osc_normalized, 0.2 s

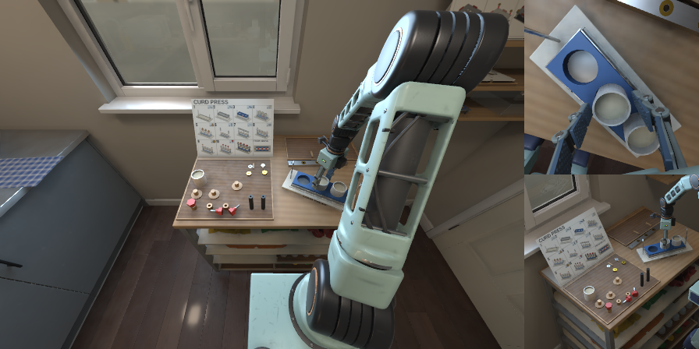R 482 -126 961, 0 0 -100, 59 -81 0, 72. Base. Camera -2 136 1561, 65 0 -76, 1 -100 0

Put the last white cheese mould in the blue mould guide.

[0.000, 0.000, 0.041, 0.000, 0.000, 0.000, -0.04, 0.000, 0.000, 0.000]
